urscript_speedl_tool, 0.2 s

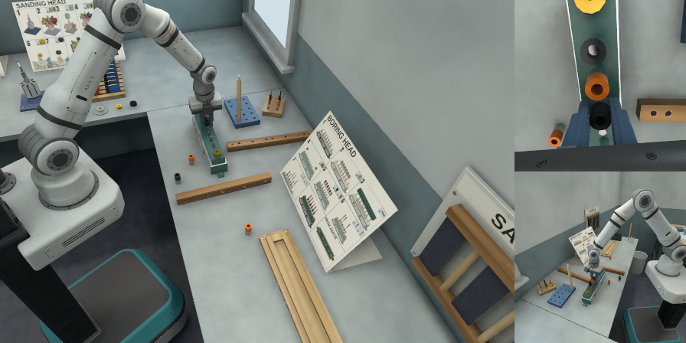R -150 917 1084, 0 100 0, 94 0 34, 20. Base. Camera 1019, 3 73 68, 100 -4 0

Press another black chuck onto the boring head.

speedl(in_tool([0.000, 0.000, -0.022, 0.00, 0.00, 0.00]), a=5)
rq_move(255)
set_base([0.000, 0.000, 0.00])
